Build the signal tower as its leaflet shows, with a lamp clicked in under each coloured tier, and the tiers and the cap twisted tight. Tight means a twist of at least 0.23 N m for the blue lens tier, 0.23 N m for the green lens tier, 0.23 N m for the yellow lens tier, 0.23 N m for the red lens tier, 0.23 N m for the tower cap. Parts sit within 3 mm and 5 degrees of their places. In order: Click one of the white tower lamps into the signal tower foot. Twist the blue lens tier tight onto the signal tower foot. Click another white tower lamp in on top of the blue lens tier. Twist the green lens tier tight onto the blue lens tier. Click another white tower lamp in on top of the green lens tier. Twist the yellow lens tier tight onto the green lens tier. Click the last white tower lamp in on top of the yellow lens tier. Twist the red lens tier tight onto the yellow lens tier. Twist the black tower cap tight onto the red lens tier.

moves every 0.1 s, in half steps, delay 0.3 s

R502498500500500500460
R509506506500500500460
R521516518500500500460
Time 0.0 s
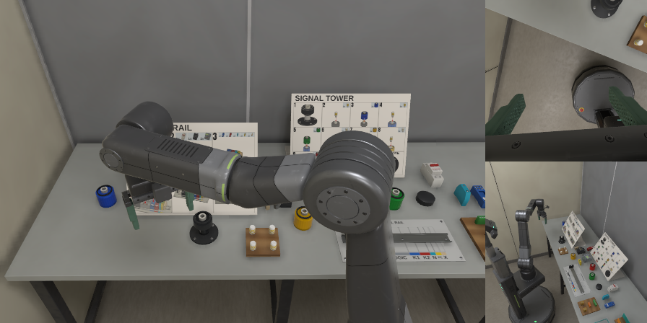C540 R457655385500600500590500544110e533582335

R537530533500498500460
R549544545500496500460
R556552552500498502466
R562556555500498502500
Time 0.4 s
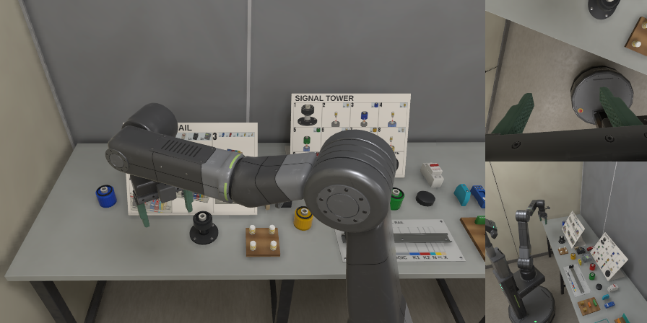C540 R460658388500600500590500544076e534582335

R564556555502496500500
R563558557
R563558557500498500500
R561556557500498500500
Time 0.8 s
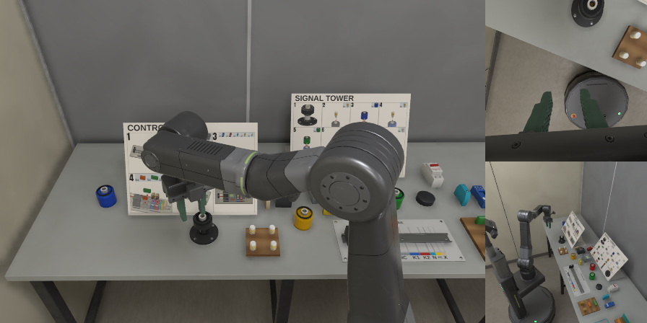C540 R472670400500600499589501546036e537582339

R561556557502496498500
R561558557
R561558557500498500500
R561556557500498500500
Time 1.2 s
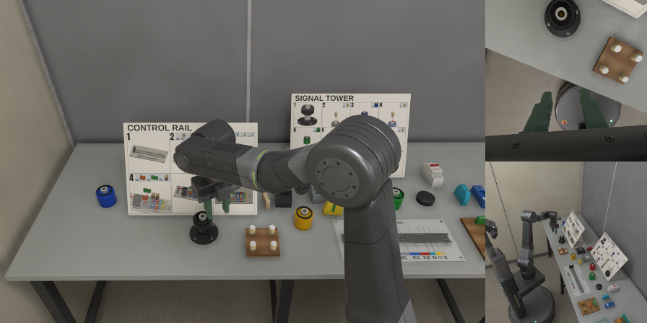C540 R485683413500600500588501548036e537583346

R558556552502496500500
R553556546502496500500
R542554538
R530550527500498500500
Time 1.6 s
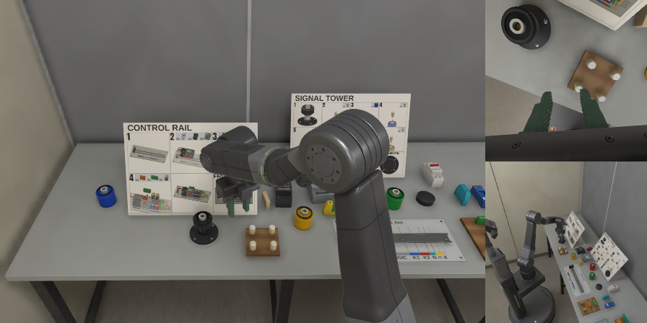C540 R499696426500600500586500550036e537587356

R520542516
R509534506
R504520501
hold
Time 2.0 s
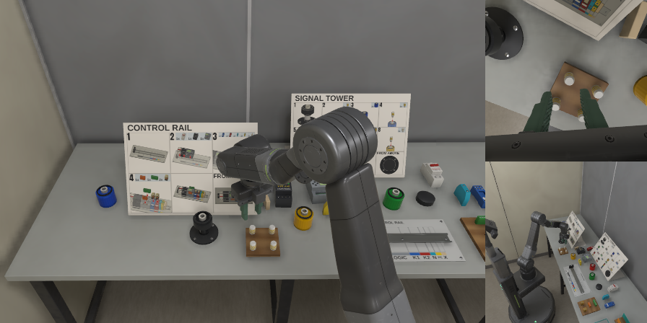C540 R507708433500600499585501552036e536591366

hold
hold
hold
R500498498
hold
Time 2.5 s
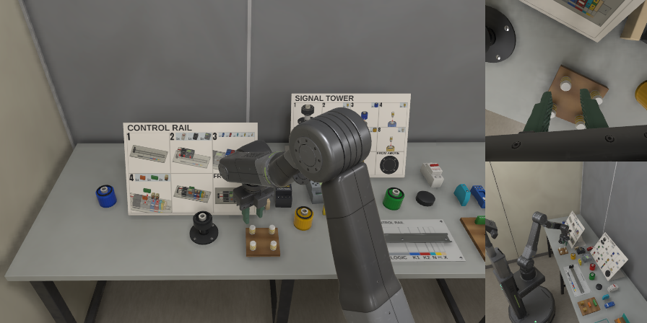C540 R508712434500600500585500552036e535593369

R500496498
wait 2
R502502498
R502518498
R502536498
R500548498
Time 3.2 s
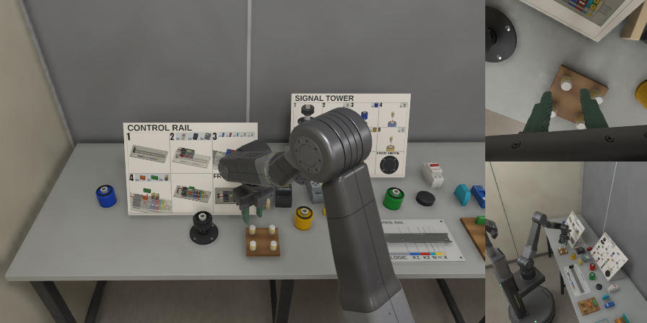C540 R508712434500600500585500552036e535593368

R501552496
R503542496
R502528498
hold
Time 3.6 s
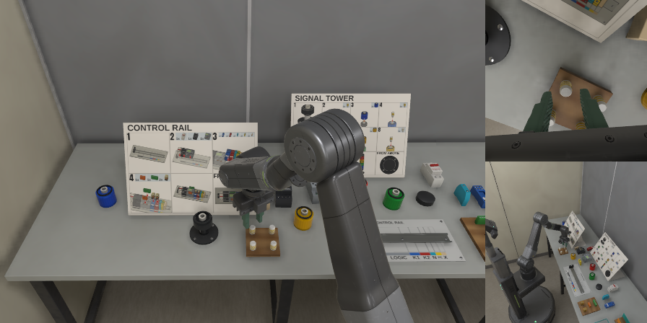C540 R508719434500600500585500552036e533596372

R500502498
R500498498502500500476
hold
R502498498500500500500
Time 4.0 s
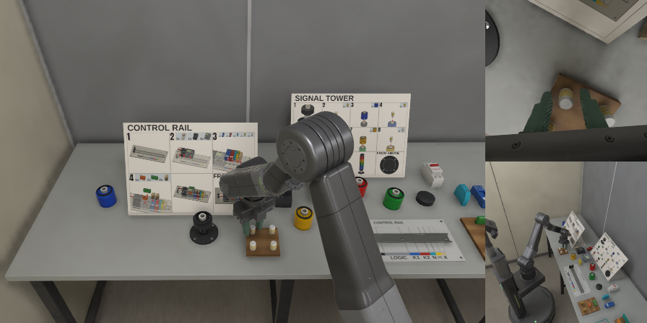C540 R508726434500600500585500552036e530599375

hold
R500500500
hold
R500500498500500500494
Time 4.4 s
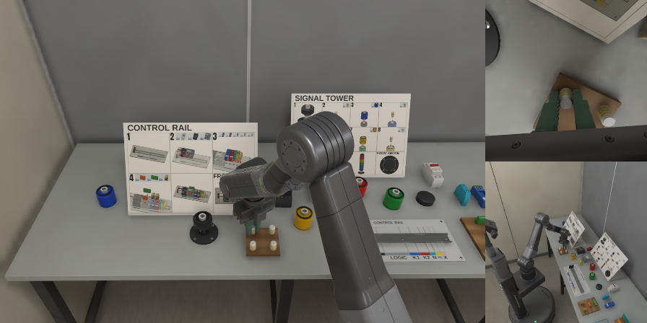C540 R508726433500600500585500552017e530599375

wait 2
R502478498
R500452500
R494426499
R482412499
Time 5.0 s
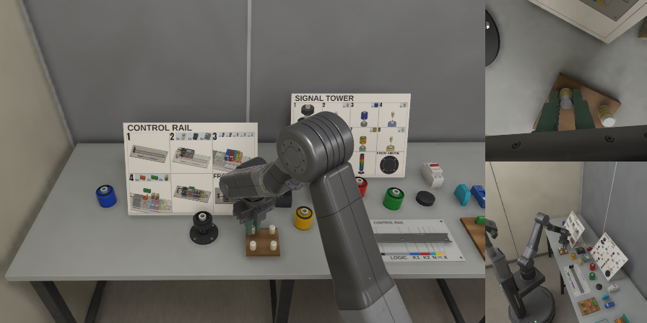C540 R508725433500600500585500552017e530599375

R459412501500498500500
R434424505500496500500
R414450506500494500500
R402472506500492500500
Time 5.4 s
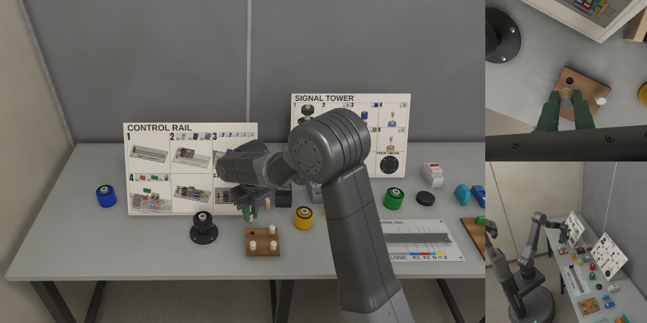C540 R505709434500600500585500552017e534593368

R404488506500492500500
R414496506500494500500
R432508505500496502500
R451520502500496502500
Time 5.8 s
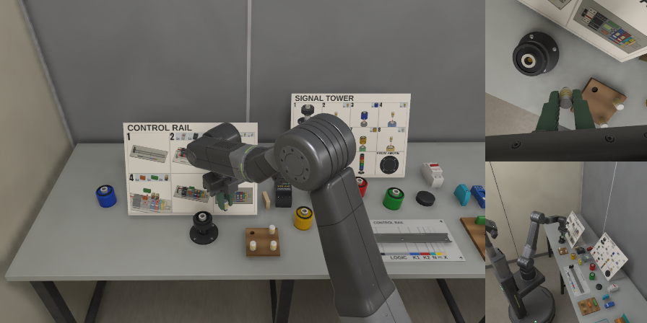C540 R485699435500600500582500557017e528594366

R471526501500496502500
R490526500
R500514500
hold
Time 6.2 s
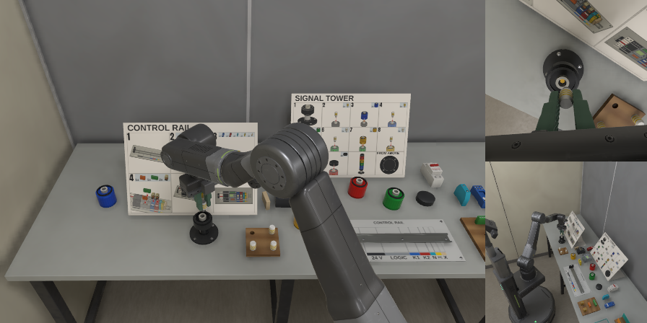C540 R471702436500600500580500559017e519601368

R502498498
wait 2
R502502498
R503506496
R503510496
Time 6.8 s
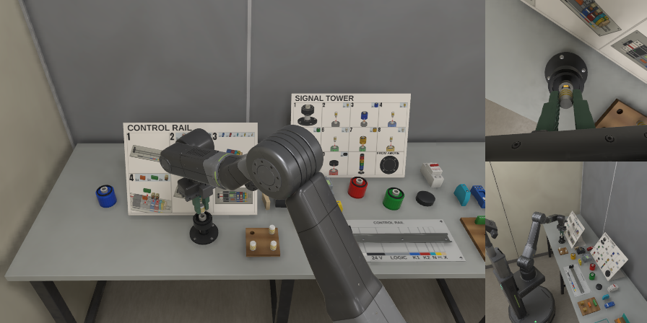C540 R470705436500600500580500560017e517603369

R503514496
R502516498
R502516498
R502516498
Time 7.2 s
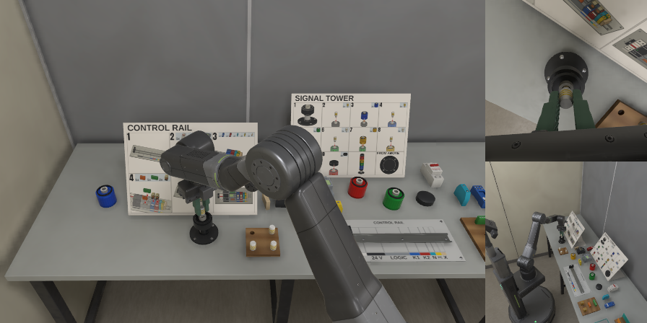C540 R470707436500600500580500560017e517603369

R502520498
R502522500
R502524498
hold
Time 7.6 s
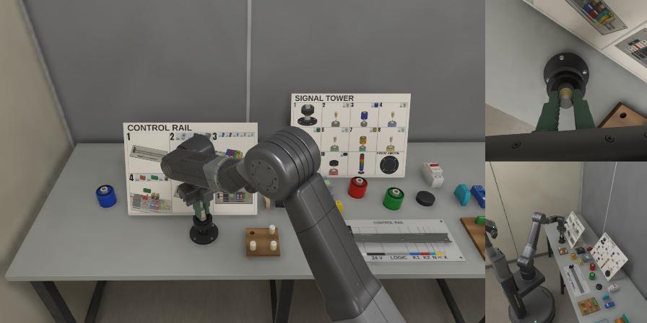C540 R470709436499600500580500560017e516604370

hold
hold
R502508498
R502496498
R502494498
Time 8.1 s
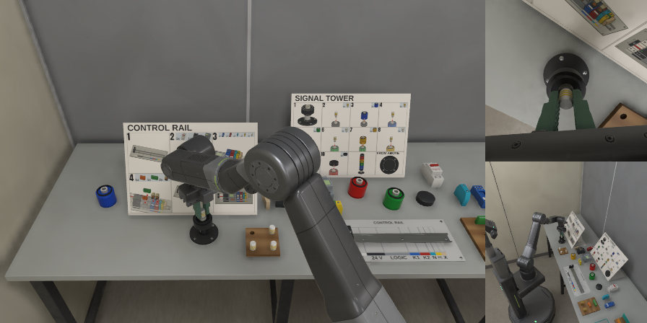C540 R470709436499600500580500560017e516604370

hold
hold
R502492498500500500511
hold
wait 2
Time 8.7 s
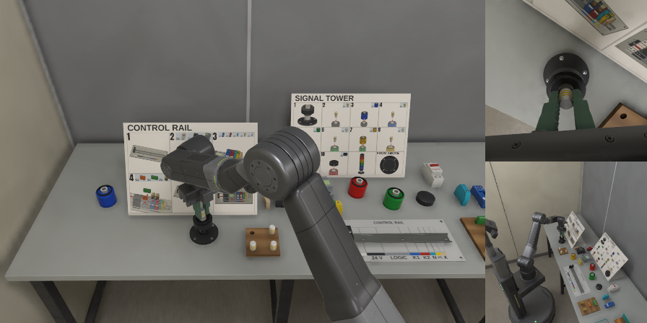C540 R470709436500600500580500560017e517604370

hold
hold
R502490498
R502472498
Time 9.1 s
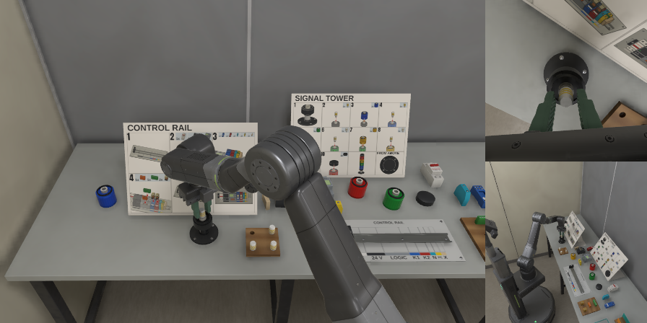C540 R470708436500600500580500560028e517603370

R502448498
R502426498
R502418498
R502426500
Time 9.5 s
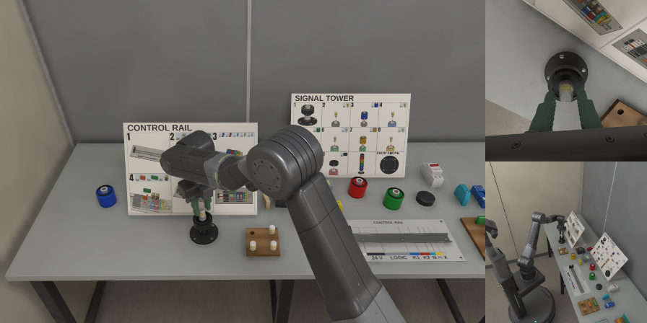C540 R470704436500600500580500560028e518603369

R500442500
R502460498
R502476498
R502490498
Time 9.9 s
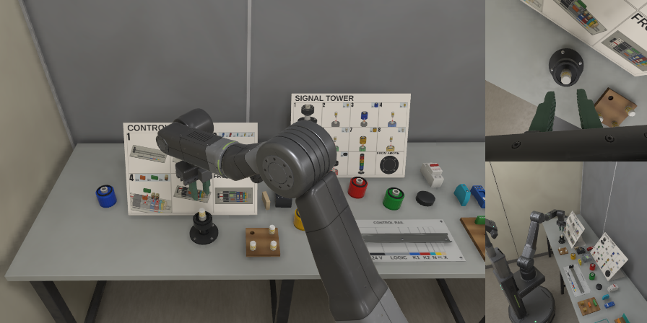C540 R470688436500600500580500560028e521598365

hold
hold
hold
hold
B506504500
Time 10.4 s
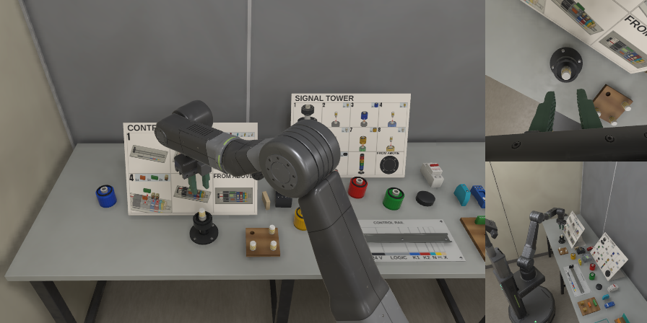C540 R470684436500600500580500560028e523597364

B516512500
B526520500
B535527500
B542532500
B547535500
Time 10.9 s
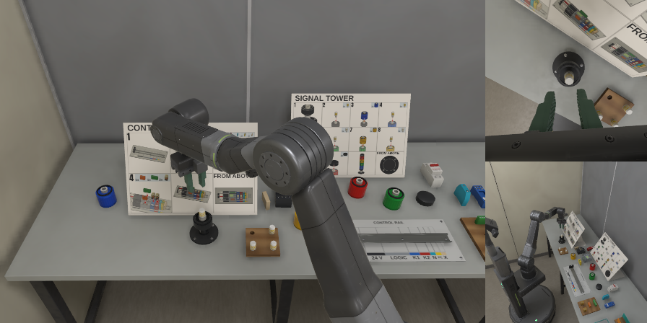C540 R466684438499600500580500560028e519597366

B548536500
B547535500
B543533501
B538528501
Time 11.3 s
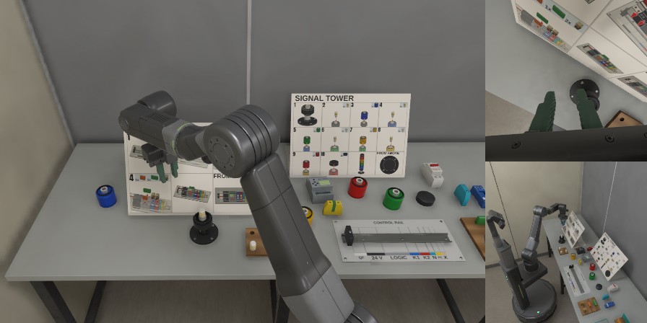C540 R444684449500600500580500560028e499597376

B530522500
B520515500
B508507500
hold
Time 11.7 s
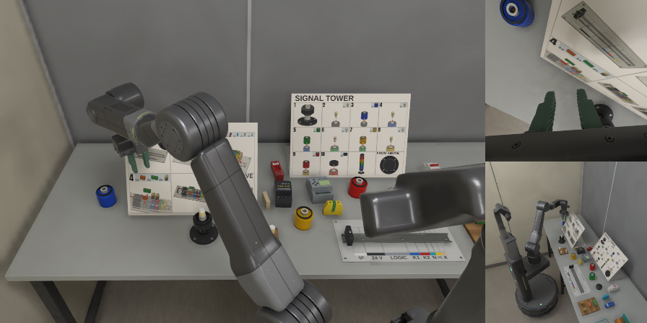C540 R423684460500600500580500560028e478597387

hold
hold
hold
hold
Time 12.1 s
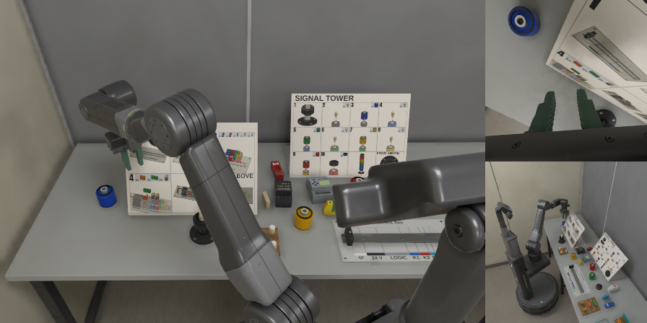C540 R420683461500600500580500560028e472596390

hold
R486496489500498500540
R465494482500496500540
R441492492500492500540
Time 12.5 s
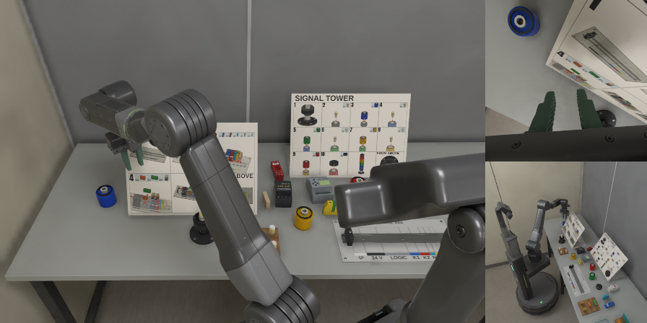C540 R419684461500600500580500560028e472597390

R424492507500488500534
R415498524500488500500
R417504536500488500500
R428524539500488500500
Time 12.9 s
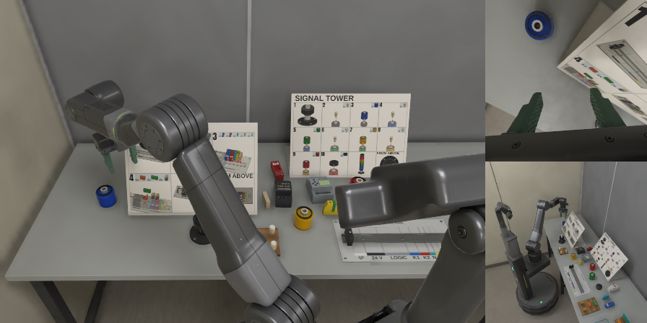C540 R409683460500600500577500564073e468599390

R442546533500490502500
R459568524502488502500
R473580516502486502500
R486576508500488500500
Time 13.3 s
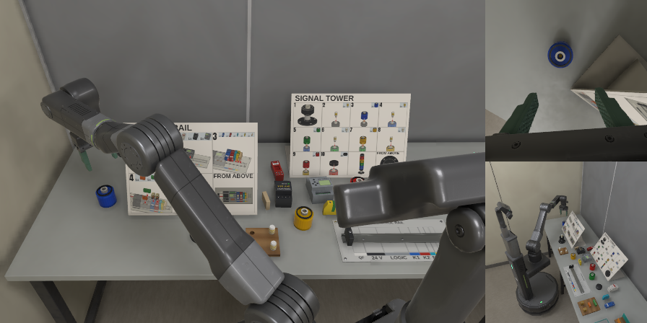C540 R392687467501600500571500570075e454615397

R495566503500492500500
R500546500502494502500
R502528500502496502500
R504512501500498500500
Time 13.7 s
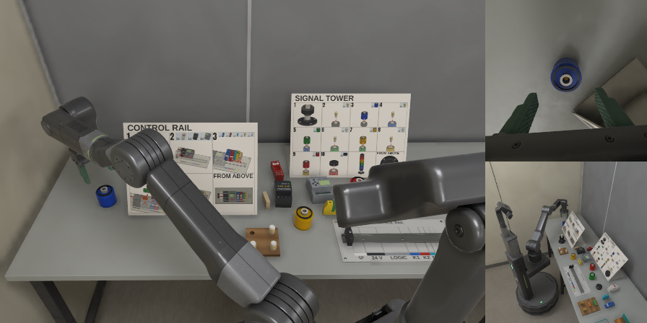C540 R386703471501600500564500577075e447627402

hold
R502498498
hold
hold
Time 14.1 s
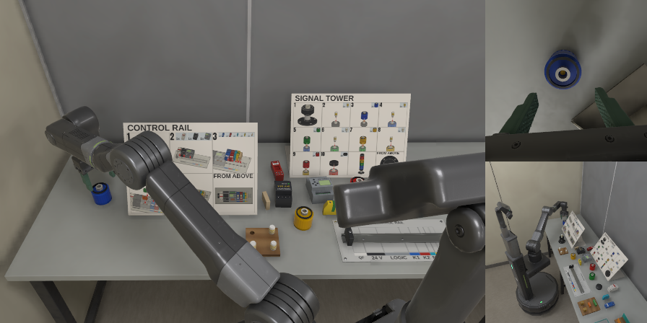C540 R386709471500600500562500578075e446629403

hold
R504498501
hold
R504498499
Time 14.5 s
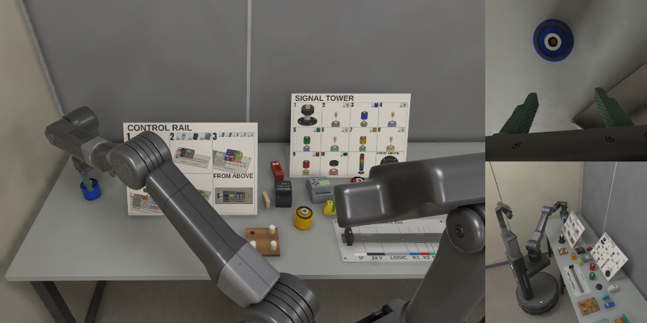C540 R386709471500600500562500578075e446629403

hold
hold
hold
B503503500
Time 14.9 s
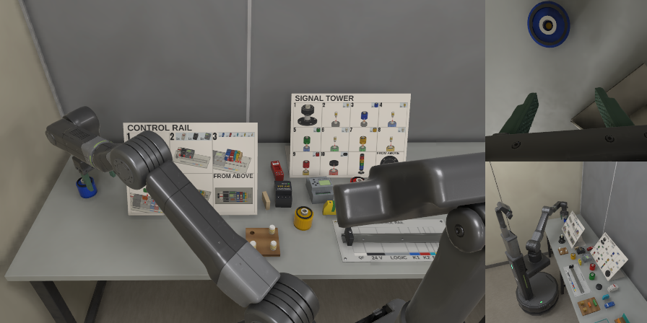C540 R386709471500600500562500578075e446629403

B510513500
B519526500
B525534500
B526535501
B522529501
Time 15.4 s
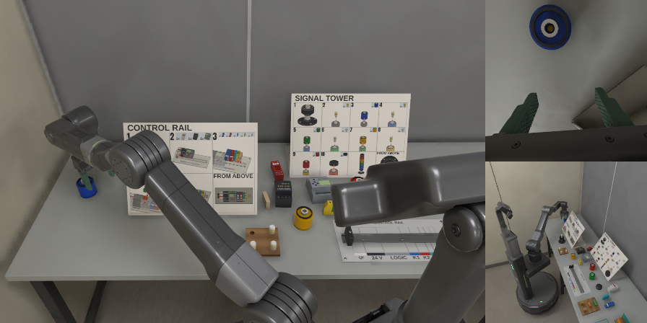C540 R384709471500600500562500578075e443629404

B514518500
hold
hold
hold
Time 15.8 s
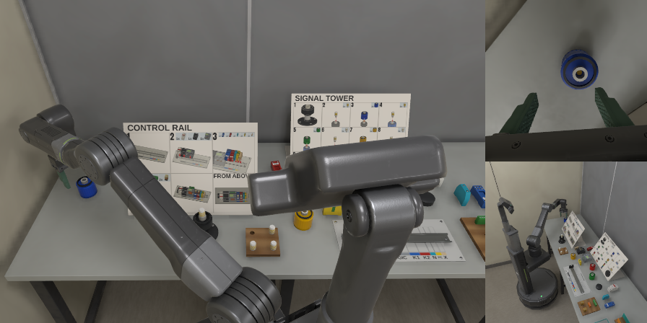C540 R365710474501600500562500578075e425629407

hold
hold
hold
hold
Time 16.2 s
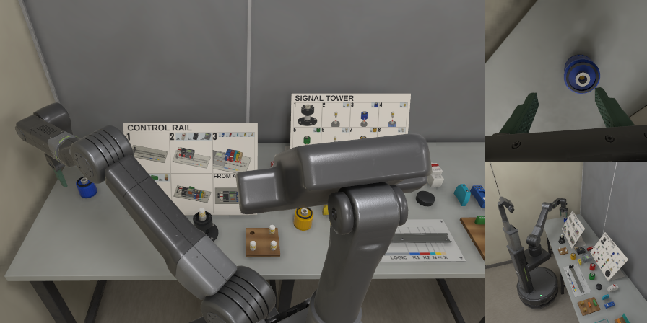C540 R364709475500600500562500578075e424629407

R507498515
R513498531
R515498531
R512496522
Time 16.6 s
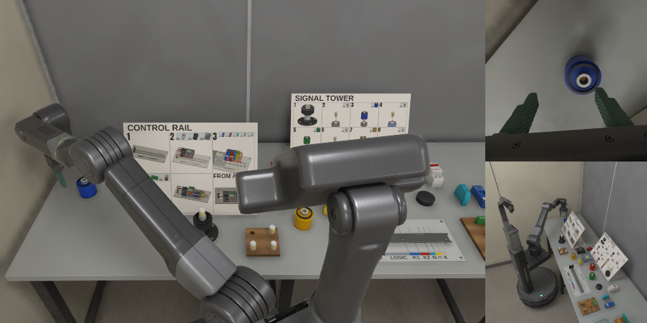C540 R364709475500600500562500578075e424629407

R508498514
hold
hold
R502496498
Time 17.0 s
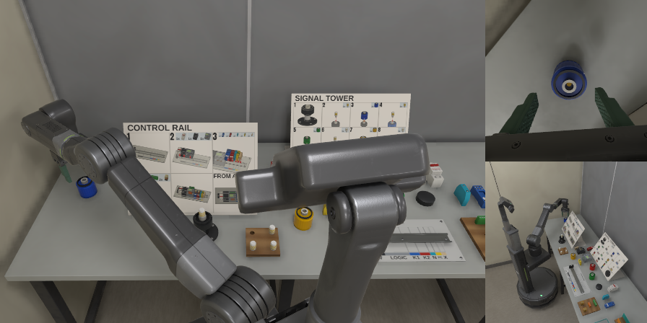C540 R366709481500600500562500578075e424633411

hold
hold
R502518498
R502538498
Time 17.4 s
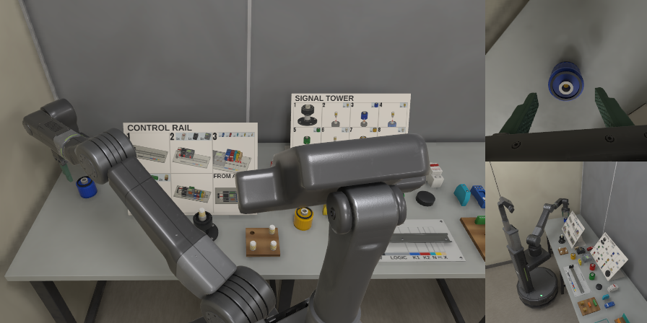C540 R366709482500600500562500578075e424633411

R502552500
R502554500
R502544498
R502528498
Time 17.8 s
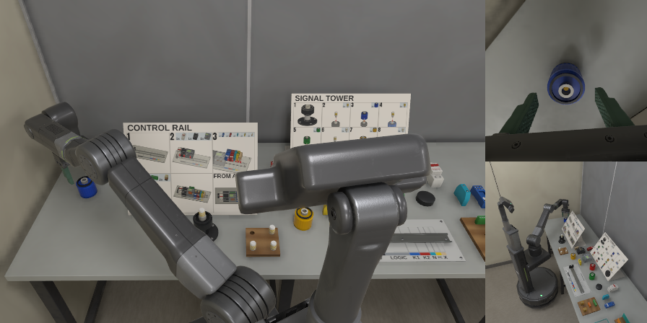C540 R366714482500600500562500578075e424635412

R502512498
hold
hold
R502498498500500502477
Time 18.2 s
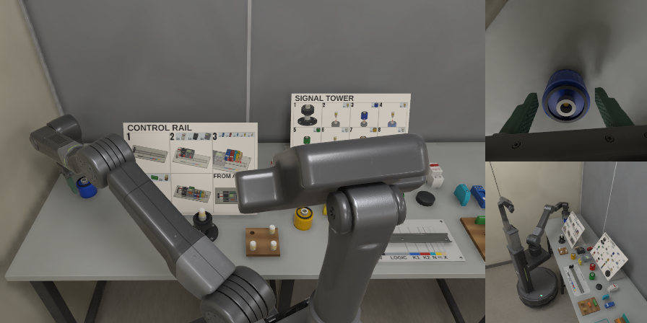C540 R366724482500600500562500578075e422638413

hold
hold
hold
hold
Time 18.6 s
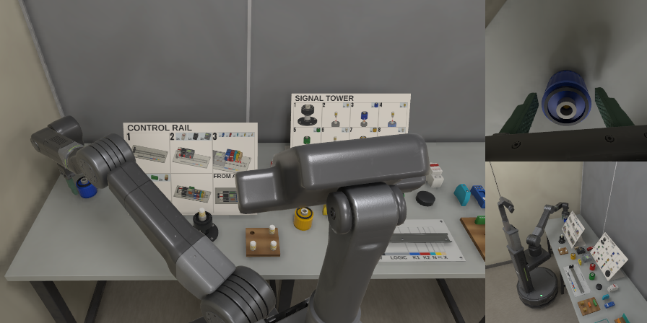C540 R366724482500600500562500578075e422638413

hold
R502498498500500500500
R502498500500500500494
hold
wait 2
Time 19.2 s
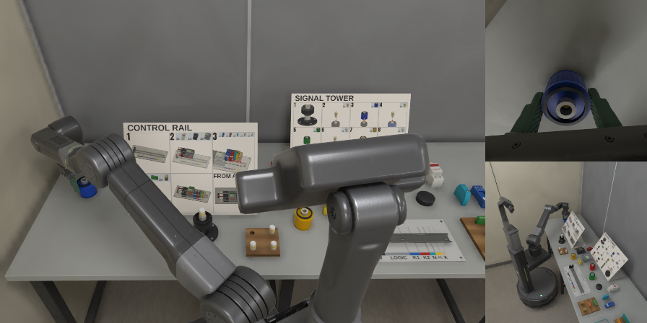C540 R366724482500600500562500578057e422638413

R502476498
R504450499
R507422495
R514406492
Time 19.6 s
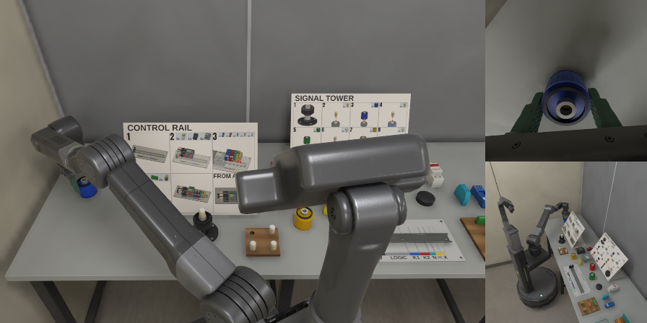C540 R366724482500600500562500578057e422638413

R527400484
R545404475
R563418464500496500500
R577436456500492500500
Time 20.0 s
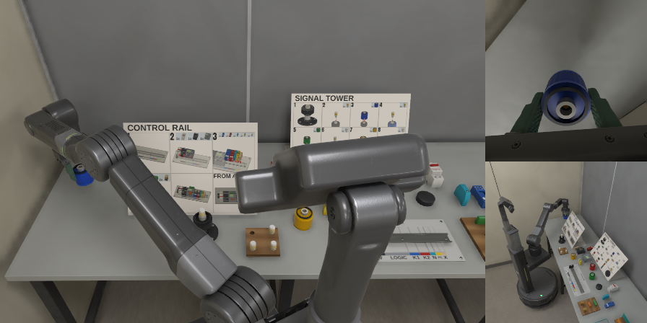C540 R368706481500600500562500578057e425631411

R588458450500490498500
R592474447500492498500
R595486445498492500500
R597492446498492500500
